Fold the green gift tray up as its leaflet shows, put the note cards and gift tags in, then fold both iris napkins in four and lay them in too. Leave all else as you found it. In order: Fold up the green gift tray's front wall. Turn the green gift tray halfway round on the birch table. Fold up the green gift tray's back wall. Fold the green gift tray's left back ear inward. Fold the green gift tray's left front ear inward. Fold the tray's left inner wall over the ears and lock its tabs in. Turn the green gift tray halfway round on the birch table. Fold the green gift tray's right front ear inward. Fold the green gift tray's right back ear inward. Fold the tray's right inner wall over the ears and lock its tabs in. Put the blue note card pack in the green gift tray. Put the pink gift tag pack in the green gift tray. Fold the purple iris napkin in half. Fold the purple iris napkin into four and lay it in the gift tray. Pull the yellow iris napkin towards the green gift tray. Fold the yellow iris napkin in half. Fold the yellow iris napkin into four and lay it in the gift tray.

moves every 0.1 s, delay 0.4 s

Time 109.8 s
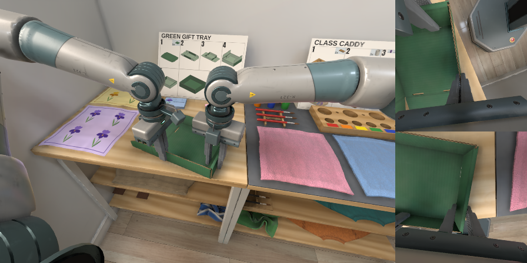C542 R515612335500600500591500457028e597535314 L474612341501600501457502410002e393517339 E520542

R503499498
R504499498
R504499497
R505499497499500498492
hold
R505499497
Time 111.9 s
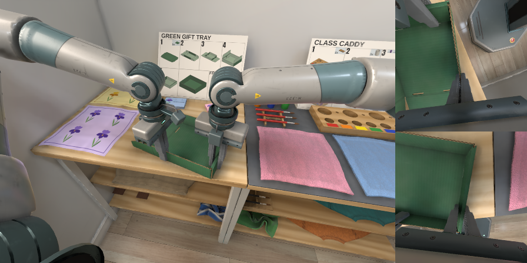C542 R516612334499600500590501457014e599535313 L475612340502600501457502410002e393517339 E520542

R503499499500500498495
R502499499500500498495
R502499499
hold
R502499498500500499504
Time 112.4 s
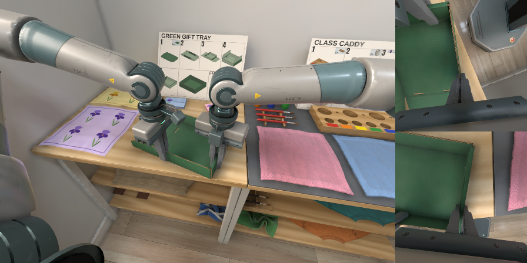C542 R517612334499600500590501457009e599535313 L475612341501600501457502410002e393517339 E520542

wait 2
R502500499
R502501499
R503502499
R503503499
R503504499
R503505499
R502506499
R502506499
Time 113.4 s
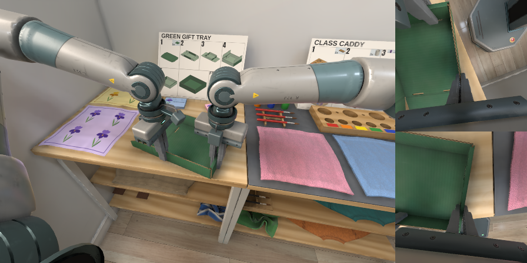C542 R517612334500600499590499457009e598535314 L474612341501600501457502410002e393517339 E520542

R502507498
R503508498
R503509498
R503510498
R503511498
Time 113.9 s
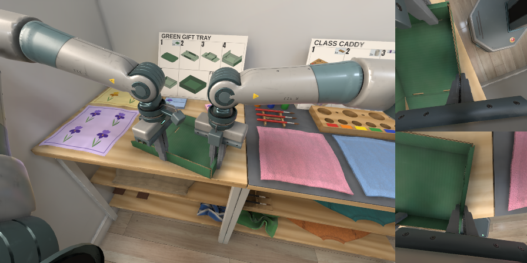C542 R517612334500600499590500457009e598535314 L474612341501600501457502410002e393517339 E520542

R502510498500499499504
hold
hold
R502506498499500500500
hold
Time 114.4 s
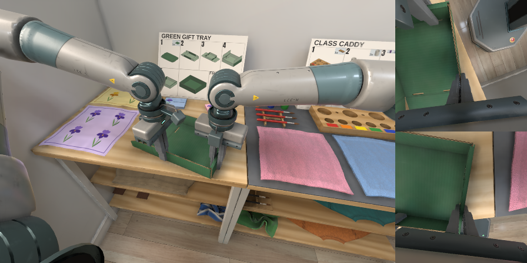C542 R517613334500600500590500457010e598536314 L474612341501600501457502410002e393517339 E520542

hold
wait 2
R503503498499500499519
R503500498
R501498499
R499494499
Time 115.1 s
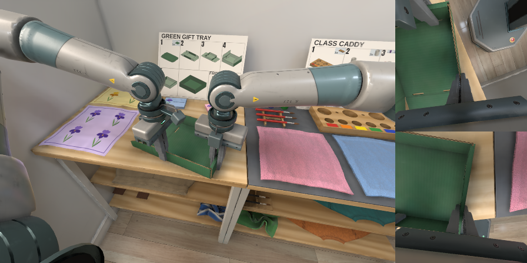C542 R517614334500600500590500457009e599536314 L474612341501600501457502410002e393517339 E520542

R499480499
R500465499
R500459499e500475494
R501462498e500478494
R501468497501500503500e507483492
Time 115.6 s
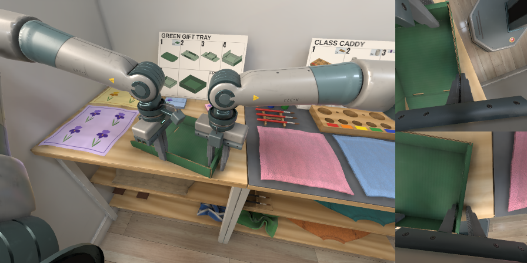C542 R517611333501600499590499457028e599534313 L474612341501600501457502410002e393517339 E520542

R503474493502500505495
R506477487503500507500
R509479480504500508494
R512481474504500508500
R515483468504500507493
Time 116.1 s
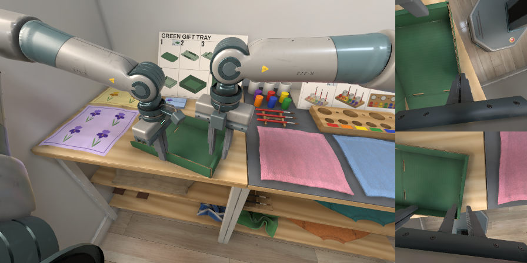C542 R518595333498600501590502457023e601525310 L474612341501600501457502409002e393517339 E520542

R518485461503500507500
R521487456503500507490
R524490451503500508500
R525493451503500507500e544502465
R518496465501500505500e529502475
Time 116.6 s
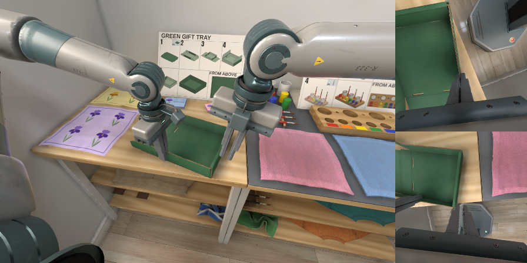C542 R523587321486599507589515458010e616522301 L474612341501600501457502409002e393517339 E520542

R509498482e515501487
hold
hold
hold
L500496499
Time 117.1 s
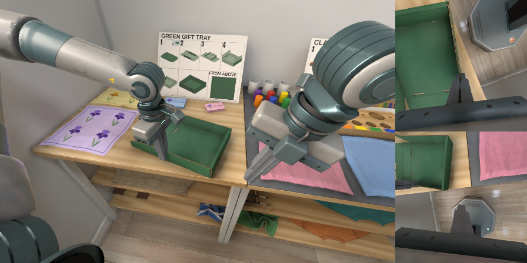C542 R531584305477597511587525458000e631522290 L474612341501600501457501409002e393517339 E520542

L500491499
L500485499
L500482499500501500500
L498483503500505500500
L496485506500510500500
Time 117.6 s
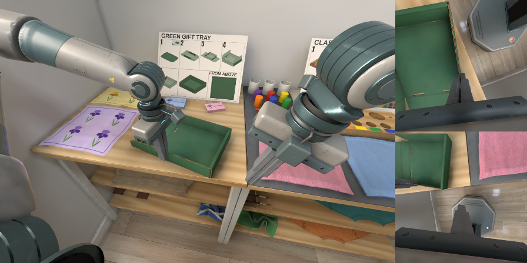C542 R532584304477597510587525458000e631522289 L474611341501600501457501409002e393516339 E520542

L494487509501513500500
L493489510501514500500
L493490512501515500500
L494490512500515500500e494500496
L495492513500516500500
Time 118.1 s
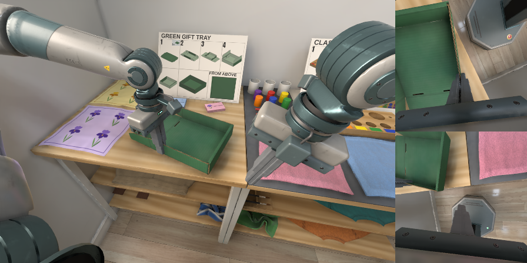C542 R532584304477597510587525458000e631522289 L473604343501600501449501414002e390515336 E520542

L496494513501516500500
L497497514501517500500
L497498515501517500500
L498499515500518500500
L499499515500518500500
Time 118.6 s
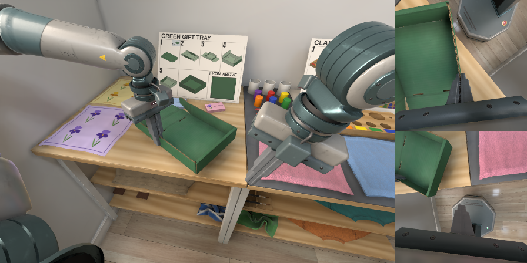C542 R532585304477597510587525458000e631522289 L470600349501600501429501429002e387516334 E520542

L501499516501518500500
L502499516501518500500
L503499516501519500500
L503499516500519500500
L504499516500519500500e508501506
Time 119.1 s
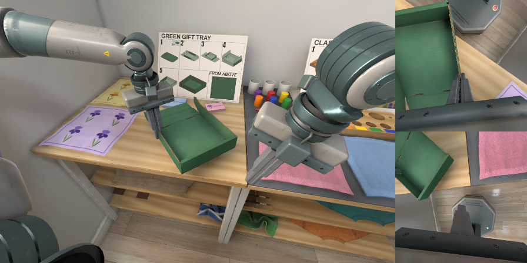C542 R532585304477597510587525458000e631522289 L469600356501600500412501452002e387519335 E520542

L506499516500519499500e511500507
L508498516501520499500
L509498516501520499500
L510499516501520500500
L511499515500520500500
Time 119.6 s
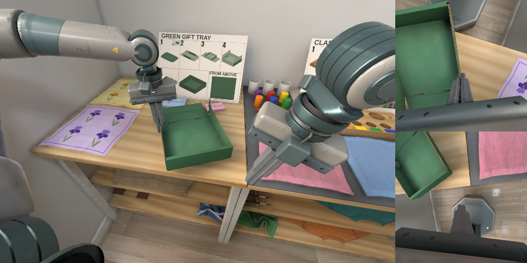C542 R532584304477597510587525458000e631522289 L470600364501600500402501480002e389520338 E520542

L512499514500521500500
L514499514501521500500
L515499513501521499500
L516499512500520500500
L516498511500520500500
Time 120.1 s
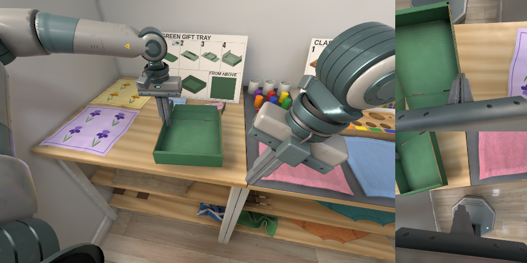C542 R532585304477597510587525458000e631522289 L474600371502600499401502513002e395521342 E520542

L517498510500521500500e521499510
L518499509501521499500
L519499508501521499500
L519499507500520500500
L520499506500521500500
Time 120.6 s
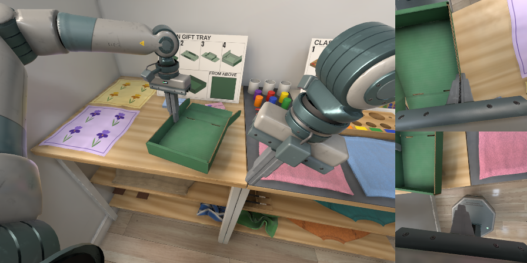C542 R532585304477597510587525458000e631522289 L481600377501600499410502544002e402522346 E520542

L520499504500521500500
L520499503500521500500
L520498502500520500500
L520499501500520499500
L520499500500520499500
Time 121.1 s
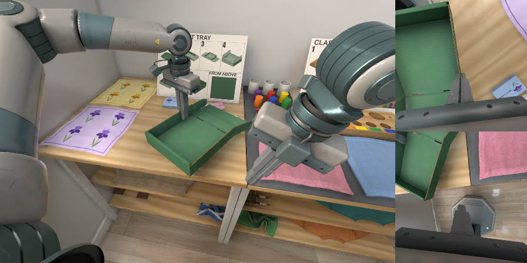C542 R532584304477597510587525458000e631522289 L490600381501600499430502571002e411522350 E520542

L520499498500520500500e520500506
L520499497500519500500
L519498496500519500500
L518499495500519500500
L518499494500519500500
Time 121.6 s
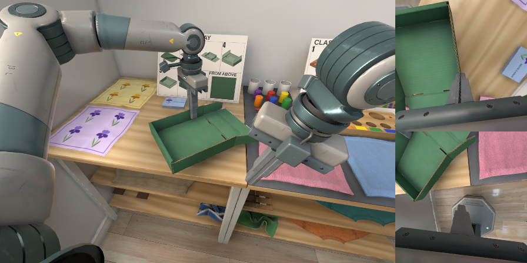C542 R532584304477597510587525458000e631522289 L499601382501600498456502590002e419524354 E520542

L517499493500518500500
L516499493500518500500
L516500492500518500500
L515501491500518499500
L514504490500517499500
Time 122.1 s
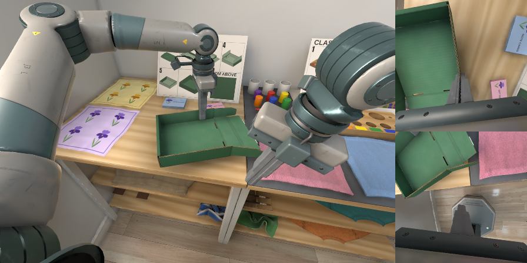C542 R531585304477597510587525458000e631522289 L507601380500600498482502598002e425524355 E520542

L513506490500517500500
L512507490500516500500
L511507490500516500500e514504503
L510506489500515500500
L509506488500515500500
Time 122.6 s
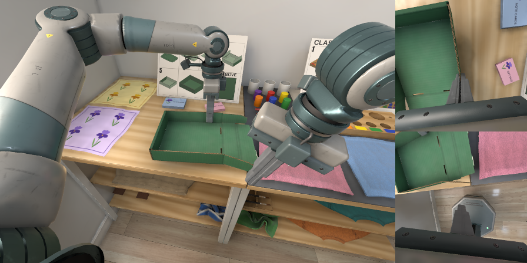C542 R531585304477597510587525458000e631522289 L513602377500600498510502599002e431525357 E520542

L509506488499514500500
L508507489499513500500
L505509493500509500500
L502510496
L500510498
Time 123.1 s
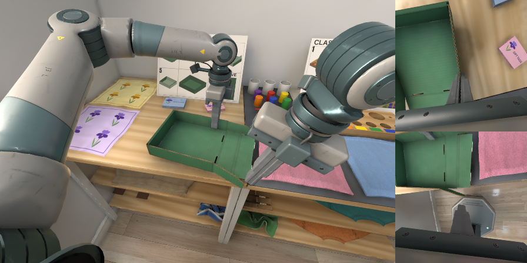C542 R531585304477597510587525458000e631522289 L519605372499600498537502593002e436527358 E520542

L500509499
L499507499
L499506499
hold
hold
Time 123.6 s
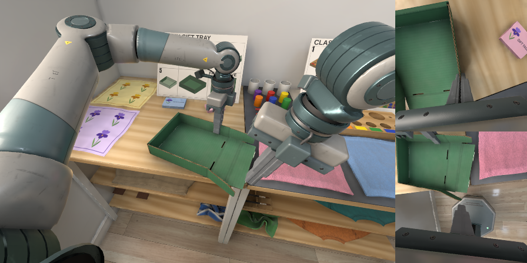C542 R531585304477597510587525458000e631522289 L520610370500600498544502590002e437530359 E520542

hold
L500500499500500500520
hold
hold
hold
L500498499
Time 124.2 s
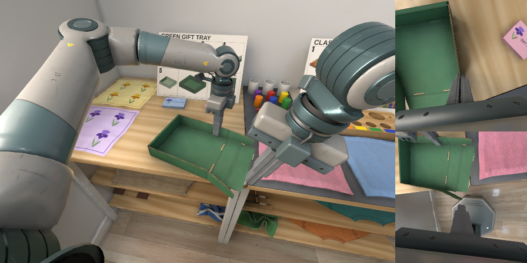C542 R531585304477597510587525458000e631522289 L520612370499600499544502590002e437531359 E520542

L500494499
L500488500500501500500
L500474500500502499500
L500462499500505498500e497482495
L499465498501508497500
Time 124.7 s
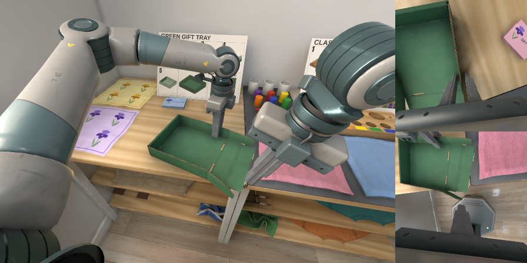C542 R531585304477597510587525458000e631522289 L520612370499600499544502590022e437531359 E520542

L498477498501512496497
L494490497502515496500
L490495496502518495500
L484496494502519495500
L481496493502519494495
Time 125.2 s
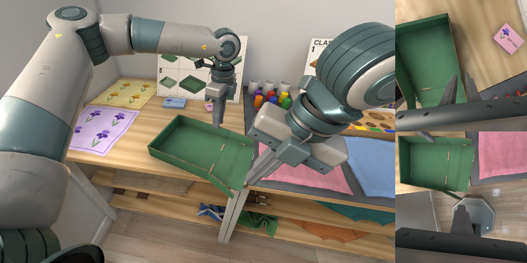C542 R531585304477597510587525458000e631522289 L520600370502600499552499585019e435525358 E520542

L479497492502518494500
L478498491501518494500
L477498491501518494500
L478498491501519495496
L480498492502519495500
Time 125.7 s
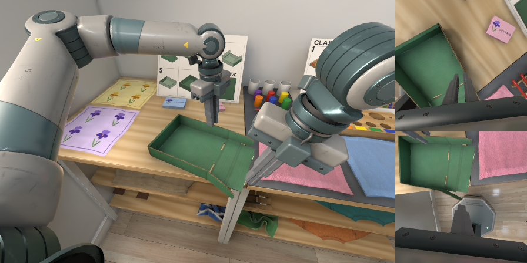C542 R531585304477597510587525458000e631522289 L513598368511599501574491567014e422528356 E520542

L483498493502518495500e472508491
L485500494502518494500
L486500494502518494500
L487502494501519494500
L488503494502519495497
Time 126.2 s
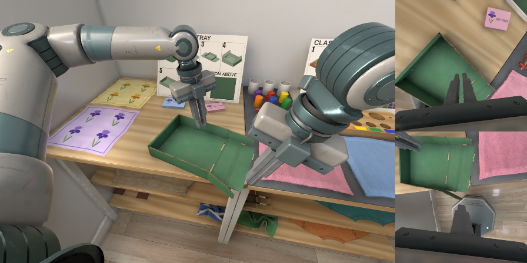C542 R532585304477597510587525458000e631522289 L504597365520598499589482543010e407533352 E520542

L488505495502518495500
L488505495502518495500
L488506495502518494500
R498500499 L489507495502519494495
R489504501 L490509495502519494500
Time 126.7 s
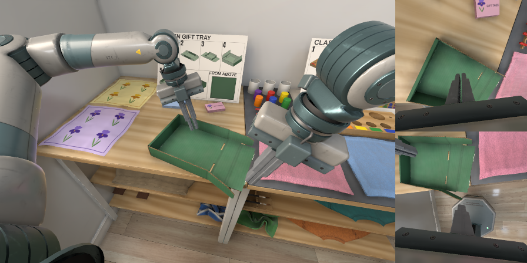C542 R532584304477597510587525458000e631522289 L498598363528596495595473514004e396538348 E520542

R479509504 L490510495502518495500e486511493
R474513505 L490511495501518495500
R474516505 L490511495501518494500
R477517504 L491511495502519494500
R480518503501501500500 L492513496502517495500
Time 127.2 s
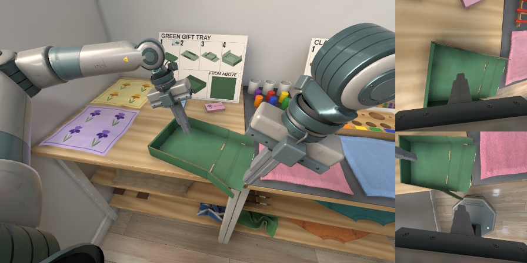C542 R529585305477597510587525458000e630522290 L493602361534594490593465488000e390544345 E520542

R485519502 L495516497502512497500
R489520501 L498518498
R494521500 L500516499
R497522500e499514506 L501511499500500500500
R499523499 L500508499
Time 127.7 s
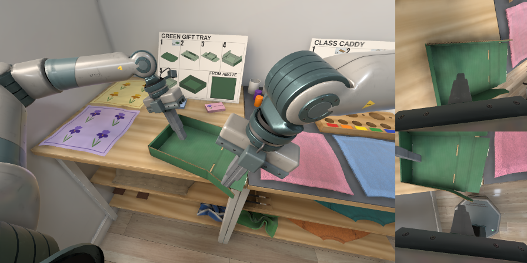C542 R518594307478597511587524458000e617526301 L489609359538591482582458461000e384550341 E520542

R500524499 L500507499
R500517499 L500507499
hold
hold
hold
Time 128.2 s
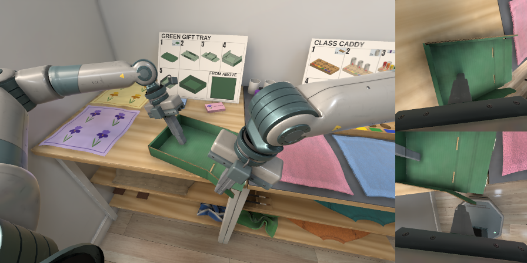C542 R516605308478597511587525458000e615532305 L489613360538591482581458460000e384553342 E520542

R501499499
hold
R501499500
R501499500
hold
R501499500
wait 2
R507499503 L500507499
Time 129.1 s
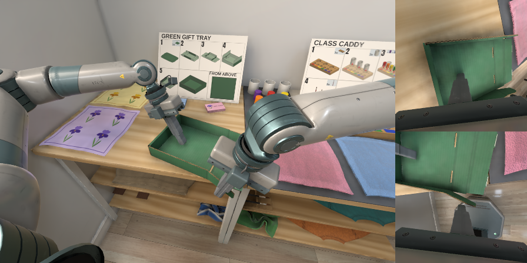C542 R516607308478597511587525458000e615534306 L489613360538590481581457460000e384553342 E520542

R514499508 L500508499
R517499513
R517500515 L500508499
R514500517
R512500519
R509500520
R507500521
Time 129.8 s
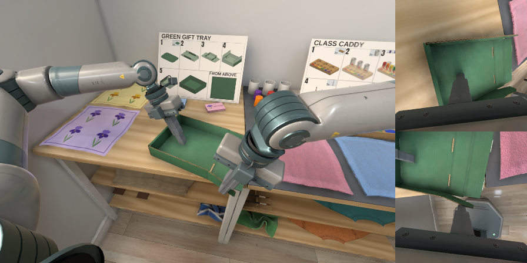C542 R520607311478597511587525458000e619535303 L489613360539590481581457460000e384553342 E520542

R504500522e501502500
R501499522e498500502
R498499522e495500504
R495499522
R492500521
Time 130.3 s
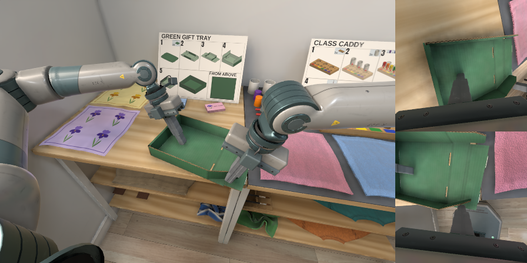C542 R525607320477597511587525458000e624538301 L489613360539590481581457460000e384553342 E520542

R489500519
R487500517
R485499516
R483499514
R481499511
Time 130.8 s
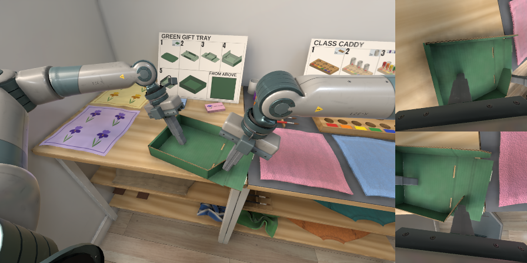C542 R523607330478597510587525458000e619538304 L489613360538590481581457460000e384553342 E520542

R480500508
R479500506
R479500503
R478500500
R478500497
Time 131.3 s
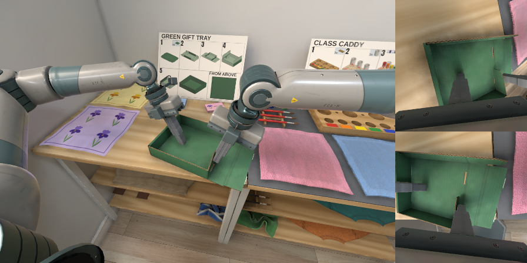C542 R515607337478597511587524458000e611538309 L489613360539590481581457460000e384553342 E520542

R480497496
R486483496e490486502
R494470498
R504471500
R512483502
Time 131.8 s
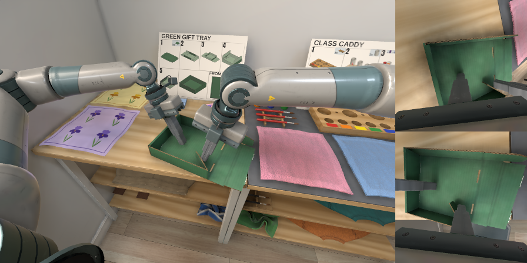C542 R505607337478597511587525458000e602538313 L489613360539590481581457460000e384553342 E520542

R524492507
R535495511
R544496514
R549497517
R550498520
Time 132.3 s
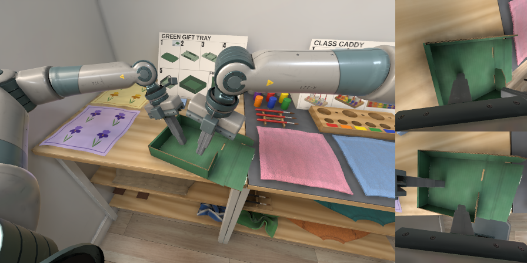C542 R505598337478597511587525458000e603532312 L489613360539590481581457460000e384553342 E520542

R549498523
R543499526
R538500529
R535502534e509507495
R534503537500501500500e506507497
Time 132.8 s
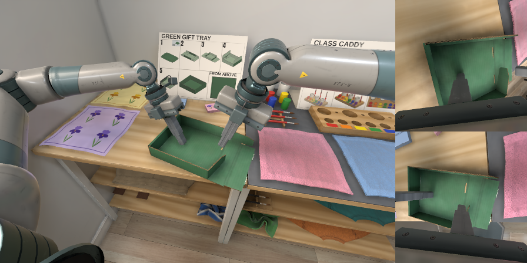C542 R525596345477597511587525458000e620536303 L489613360539590481581457460000e384553342 E520542

R529506534e502507500
R523511527
R513521516
R506529506
R500524494
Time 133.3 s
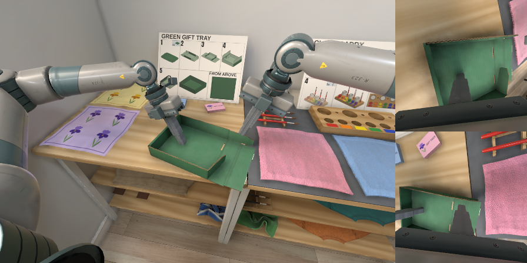C542 R542597360477597510587525457000e624539301 L489613360539590481581457460000e384553342 E520542

R497512485
R495502480
R493500478
R490500479
R487499481
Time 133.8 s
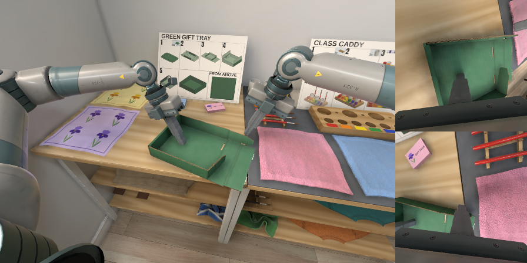C542 R546607364477597510587525457000e626545300 L489613360538590481581457460000e383553342 E520542

R484499483
R482499485
R480500488
R479500491
R479500494e487496509
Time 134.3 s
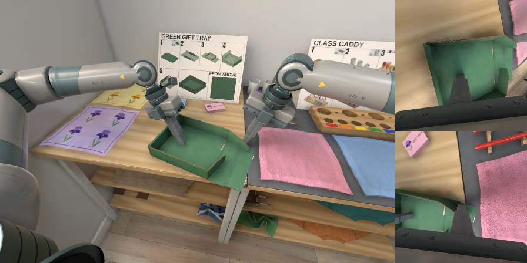C542 R542607355478597511587525457000e627544299 L489614360538590481581457460000e383553342 E520542

R478500496
R478500499
R478500501
R479500505
R479500508
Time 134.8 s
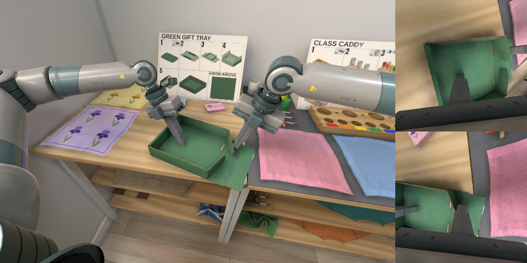C542 R533607351478597511587525457000e622542303 L489613360539590481581457460000e384553342 E520542

R481500511
R482500512
R485499515
R486499517
R489500519
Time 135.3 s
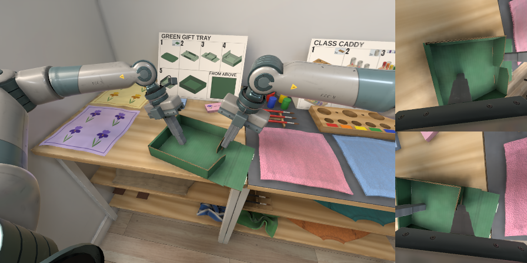C542 R523607353478597511587525457000e613542308 L489613360539590481581457460000e384553342 E520542

R491499519
R495494513
R498487505
R502479495
R504475488
